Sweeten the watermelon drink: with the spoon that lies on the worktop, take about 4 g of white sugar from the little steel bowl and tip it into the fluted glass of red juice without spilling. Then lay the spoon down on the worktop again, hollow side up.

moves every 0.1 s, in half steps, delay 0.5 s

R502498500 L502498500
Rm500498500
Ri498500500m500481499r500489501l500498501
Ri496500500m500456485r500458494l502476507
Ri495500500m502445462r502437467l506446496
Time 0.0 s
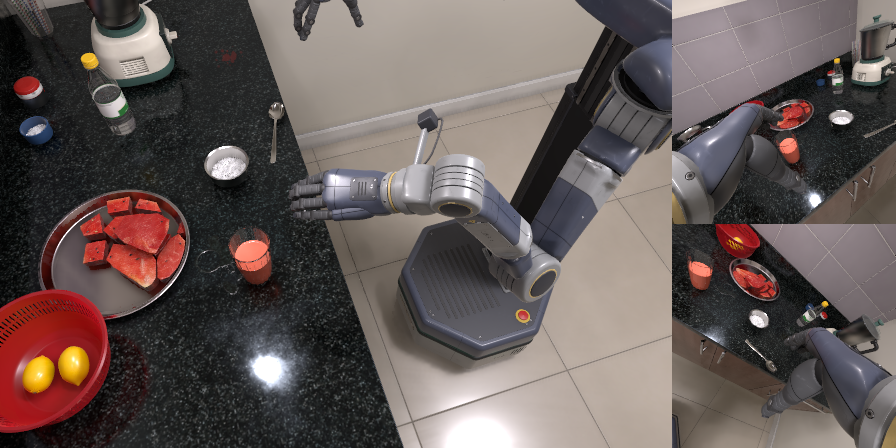C558 R496666469500600500404500470096t515488623i521606624m504606625r487607622l472604602e534650546 L497673371470588538595531506096t515512623i521394624m504394625r487393622l472396602e581701351

Rm502459456r503449447l507439468
Ri498500500m502482469r502477457l505461455
Rl501489465
Rm500499494r500500496l500500486
Rt500501500i500499500m500500495r500501495l500501493
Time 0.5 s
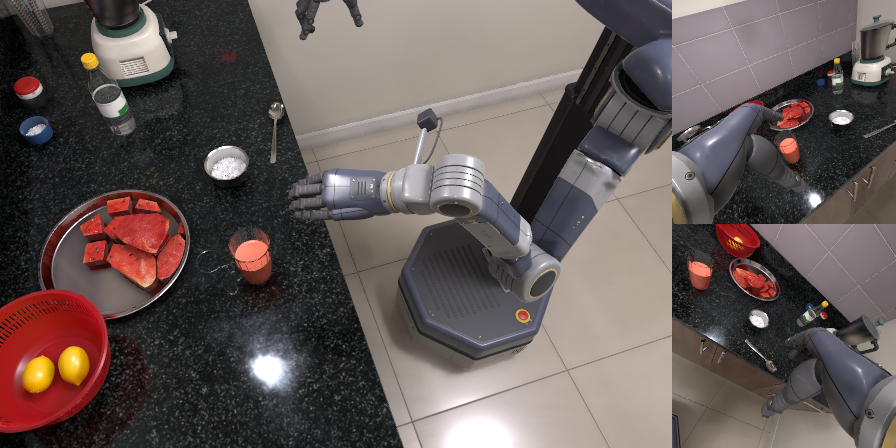C558 R496666469500600500404500470086t515488623i518605624m504572617r487577620l473589608e534650546 L497673371470588538595530506096t515512623i521394624m504394625r487393622l472396602e581701351

R502504500t500509501i500491501 L509500495500498500500
R500510500500502502500t500513501i500489501 L516500486498496500500
R494520497501504504500t500514499i500485495 L530498472496490499500
R488532496501508504500t500512493i500486489 L546498458494484499500
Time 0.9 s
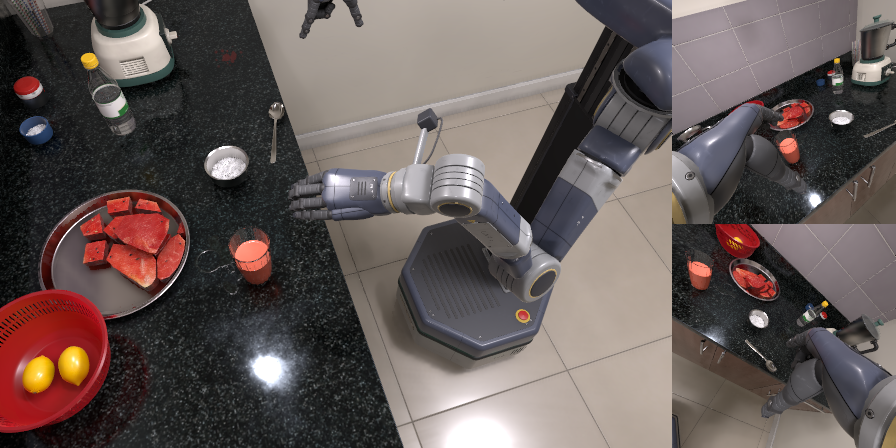C558 R496666469500600500404500470071t515488623i516605624m506543578r490540571l478538564e534650546 L497673371470588538595530506096t515512623i521394624m504394625r487393622l472396602e581701351

R482546496501510506500t500513486i500486483 L560498441490480497500
R476560497503512508500t501511485i501489488 L569498433488478496500
R470572496505516509500t501512489i501490494e493526489 L574498429488476496500
R467580494505518511500t501512495i501490499e492526487 L574500427488474496500
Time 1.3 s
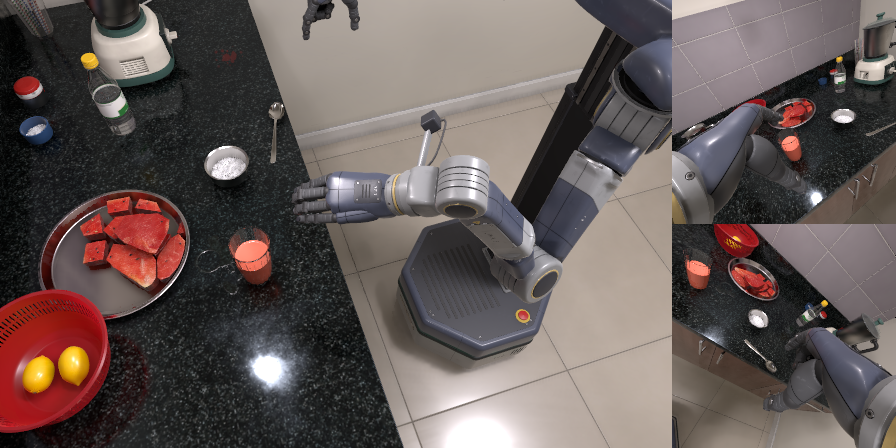C558 R495668469499600500404499472056t515498624i516595625m506543574r490540566l478539559e535651546 L499673368469588536595530508096t515512623i521394624m504394625r487393622l472396602e582701351

R465582493503518510500t501509498i501489500e492534485 L574500427488474496500
R464582495503518510500t501510499i501495500e490538481 L572498429489476494500
R464584495504518513500t500503500i500499499e489540476 L572498429489476494500
R464584495504518513500t500501498i501494497m500500499r500500498l501500499e488540472 L574498427488474496500
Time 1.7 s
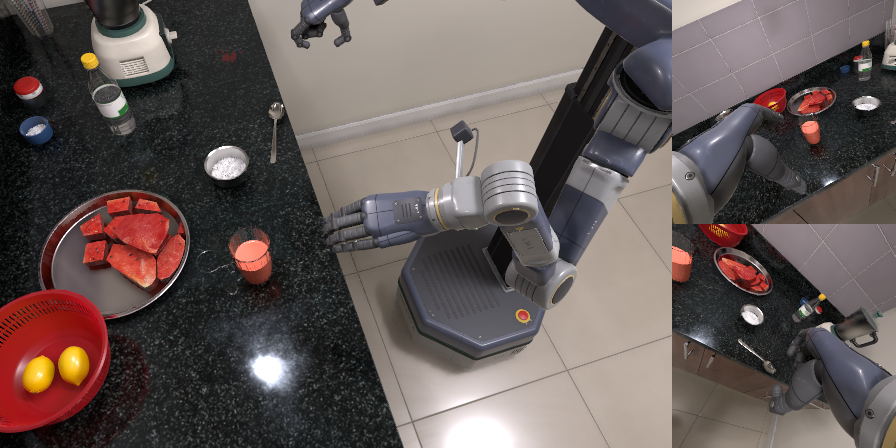C558 R490680468495600502402495480030t516515610i516576608m506543574r490540566l478539559e534656545 L512673355465591524593530521096t515512623i521394624m504394625r487393622l472396602e588703349

R465580493505516511500t500498500i500498500m500500501r500499500l501500500e488540470 L574500427490474497500
R464576495503516508500t500502500m500500501r500500501e488536468 L572498429488476496500
R464572495503512508500i500501501r500500501 L572500429489474494500
R462566497503510506500t501508497i502491496m500500498r500501498l500501499 L572500429489474494500
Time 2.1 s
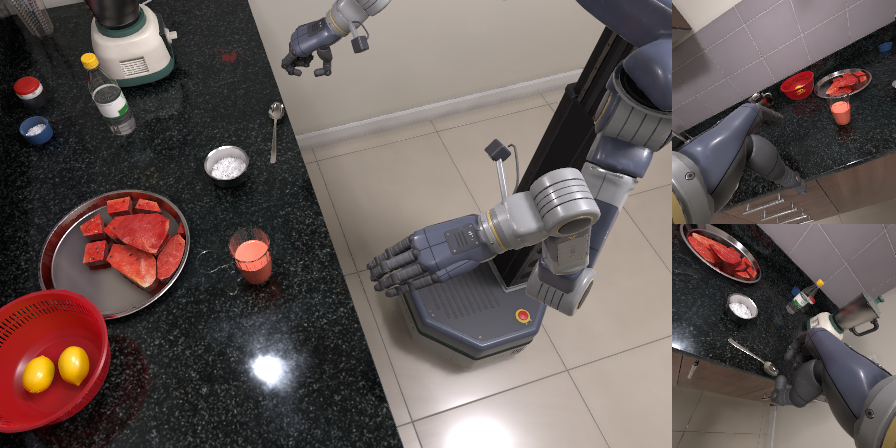C558 R481699467488599507401488493012t517527607i517566608m506543574r490540566l478539559e532663542 L528673338465593509588530536096t515512623i521394624m504394625r487393622l472396602e597705346

R464556497501506504500t500502500i500499500m500501500r500500499l500500501 L567498434488476496500
R466546498499504504500l500500501 L560498441490480497500
R472536498i499505502m500500501r500500501e494510483 L546498456492484497500
R478526497 L530500472494490499500
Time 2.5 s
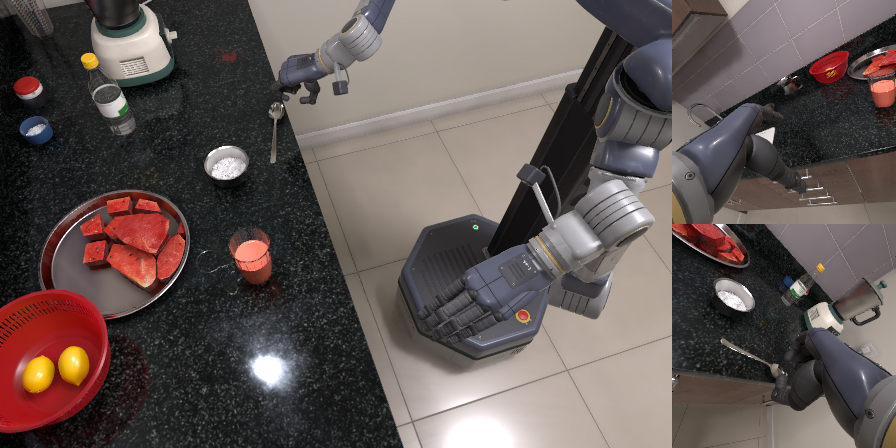C558 R471719466481598512402481506010t517528606i518564608m506543574r490540566l479539559e530673534 L546673318468594493579531553096t515512623i521394624m504394625r487393622l472396602e607706344

R484516500 L516500488498494500500
R492510501 L506498497
R498504502
hold
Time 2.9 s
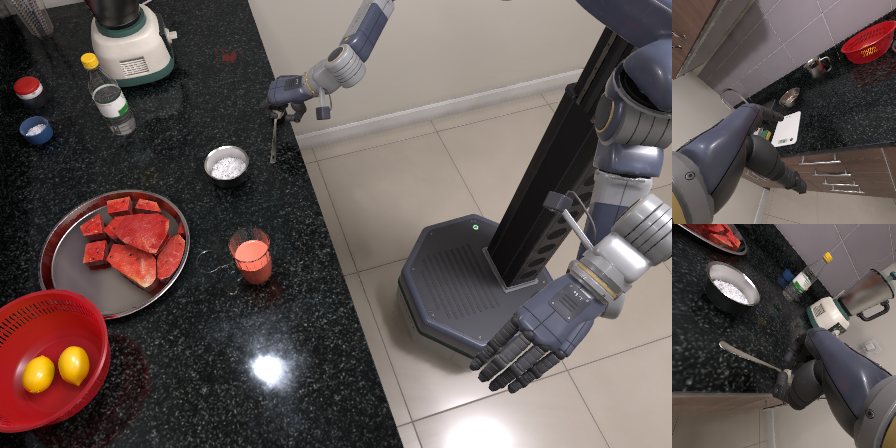C558 R464729465480597513403479509007t517531606i518563607m506544574r490540565l479539560e529678530 L558673306471594482572533561096t515512623i521394624m504394625r487393622l472396602e611706344

R502500500
hold
hold
hold
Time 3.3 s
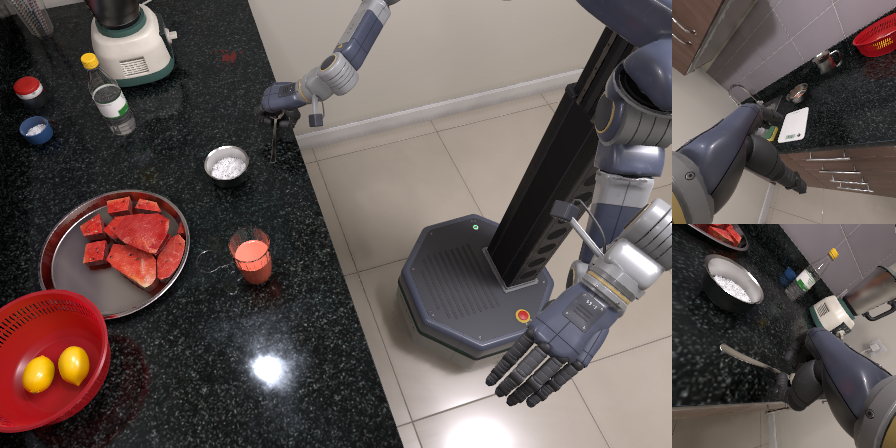C558 R461732465480597513403478509008t517530606i518564608m506543574r490540566l479539560e528679528 L561673303473594480569534564096t515512623i521394624m504394625r487393622l472396602e613707344

R502498502
L504498503
R504496503
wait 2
R500500502
R500504502
R500510502
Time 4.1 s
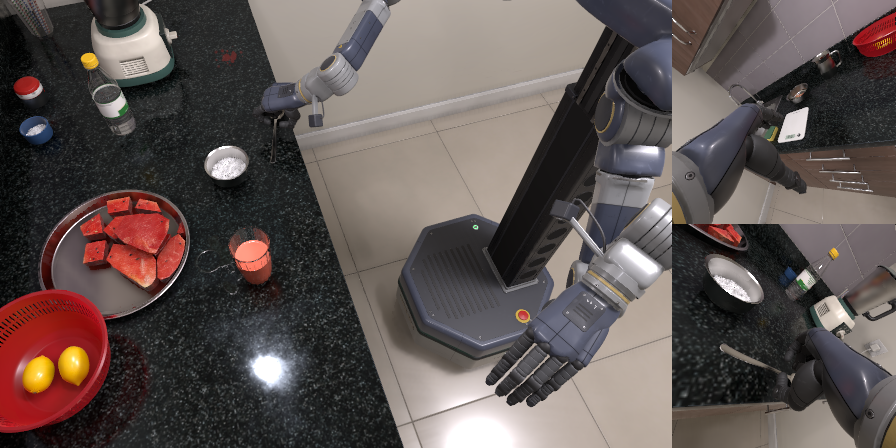C558 R461733464480597513403478509008t517530606i518564608m506543574r490540566l479539560e528679528 L561673303473594480569534564096t515512623i521394624m504394625r487393622l472396602e613707344

R498516502
R497520504
R497520504
R500516502
R502510500
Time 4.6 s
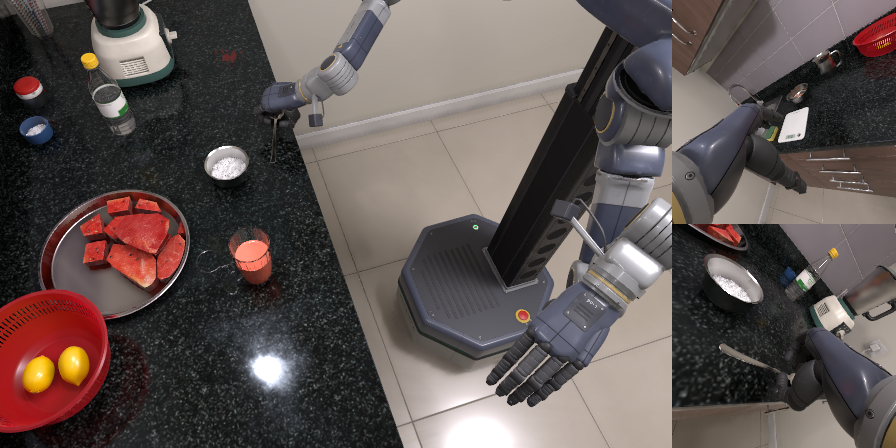C558 R461733465480597513403478509008t517530606i518564608m506543574r490540566l479539560e528679528 L561673303473594480569534564096t515512623i521394624m504394625r487393622l472396602e613706344

R502506502
hold
hold
hold
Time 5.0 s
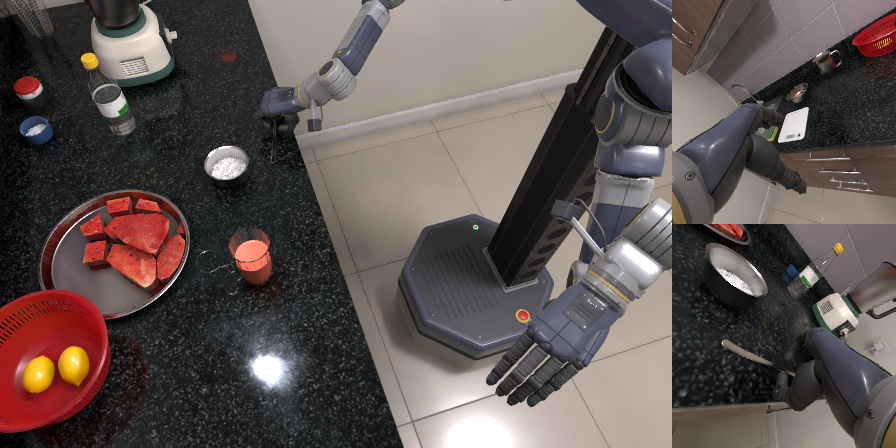C558 R460737465480597513403478509008t517530606i518564608m506543574r490540566l479539560e529681528 L561673303473594480569534564096t515512623i521394624m504394625r487393622l472396602e613706344

Rt500505500i500495500
hold
Ri500495500
Ri501495500
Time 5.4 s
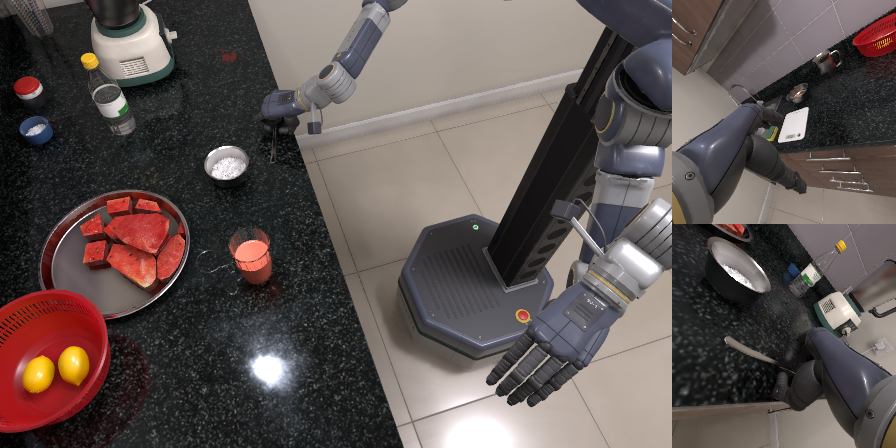C558 R460739465480597513403478509008t517530606i518564608m506543574r490540566l479539560e529682527 L561673303473594480569534564096t515512623i521394624m504394625r487393622l472396602e613706344

Ri501495500
Rt501501500i501495500
Rt500502500i500495500
Rt501499500i500499500
Rt501507495i501492494m500500499r500500499l500500498
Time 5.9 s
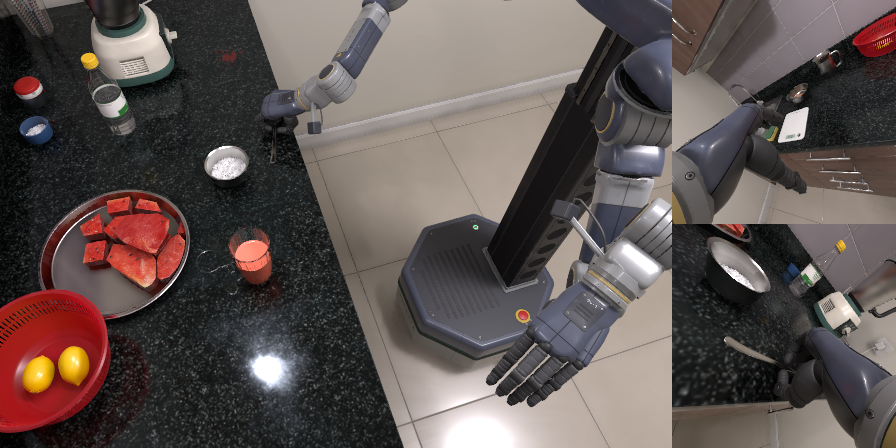C558 R460739465480597513403478509001t517535607i518559608m506543574r490540566l479539560e529682527 L561673303473594480569534564096t515512623i521394624m504394625r487393622l472396602e613706344

Rt502516489i503485488m500500497r500500497l501500497
Rt503522485i505481485
Rt503520487i504482487m500500497r500500497l501501497
Rt503516491i503485491m500500497r500500497
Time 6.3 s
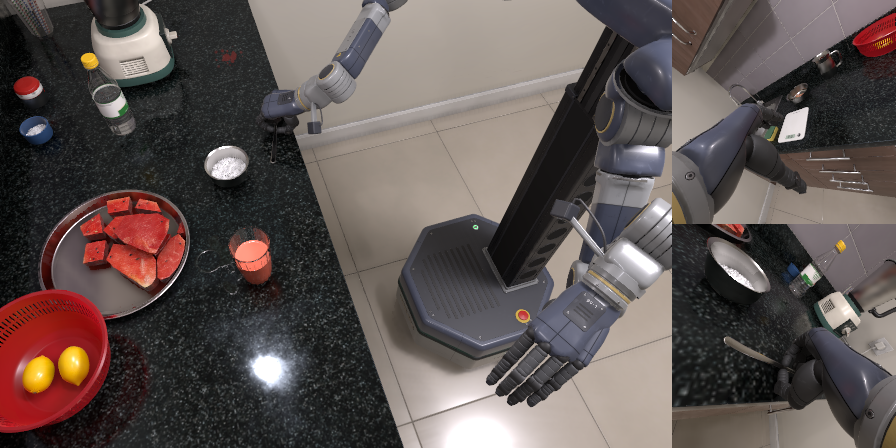C558 R460739465480597513403478509000t517536607i519555609m506543574r490540566l479539560e529682527 L561673303473594480569534564096t515512623i521394624m504394625r487393622l472396602e613706344

Rt503514492i503487493m500500497l500500498
Rt502511494i502490495m500500497r500500497l500500498
Rt502510495i501492496
Rt502507497i501494498m500501499r500501499l500501499
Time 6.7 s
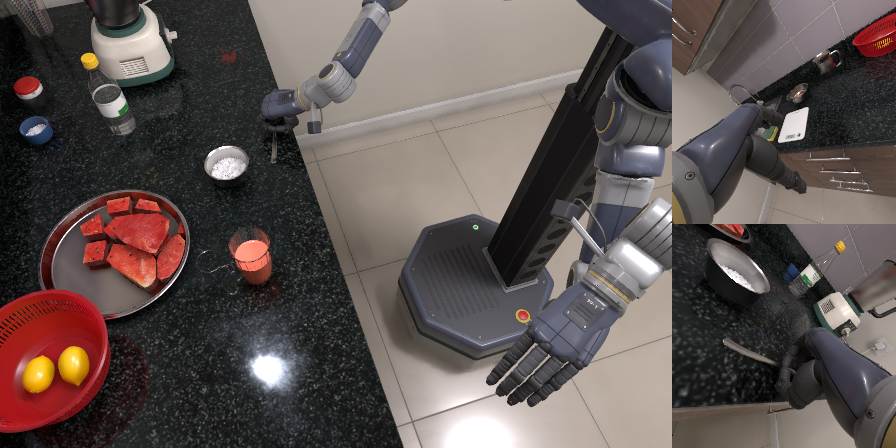C558 R460738465479597513403478509000t517540604i520550604m506543571r490540563l479539557e529682527 L561673303473594480569534564096t515512623i521394624m504394625r487393622l472396602e613706344

Rt501504499i500497500m500501500
Rt501502500i500499501m500500502r500501501l500500501
Rm500500503r500500502l500499502
Ri500498500r500500502
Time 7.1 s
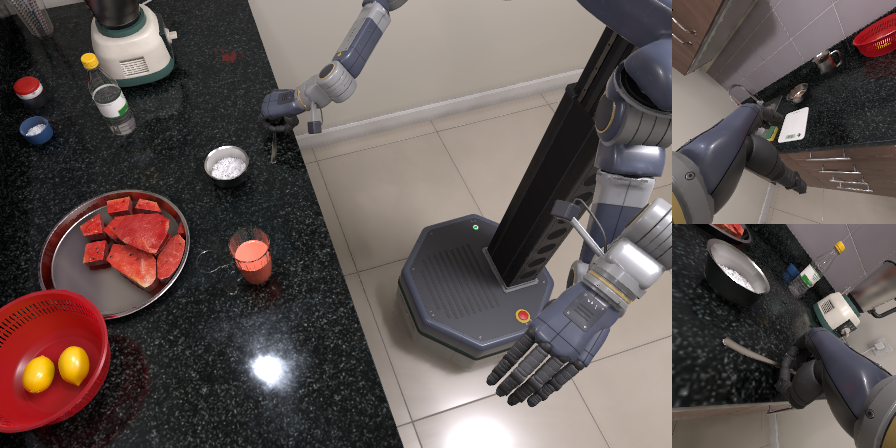C558 R460738465479597513403478509000t517540604i520549605m506543567r490540560l479540554e529682527 L561673303473594480569534564096t515512623i521394624m504394625r487393622l472396602e613707344

Rm500500502r500500502l501500502
hold
hold
R502504502
R502500502e494492499
